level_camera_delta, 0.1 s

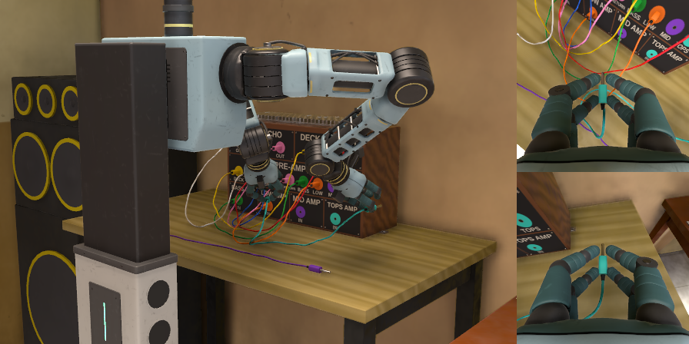R 276 366 1623, 62 58 53, 63 3 -77, 7, tips 19 -11 131, 19 12 131, -19 13 131, -19 -13 131. L 22 359 1703, 16 69 71, 99 -14 -9, 6, tips 18 11 132, 19 -11 131, -19 -13 132, -19 13 131. Base. Camera 511, 0 18 98, 100 0 0

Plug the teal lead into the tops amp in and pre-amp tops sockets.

R505491515501480500500i500500500m500489496r500511496 L569492492500523502501i500500500m500509496r500490496 B500500500
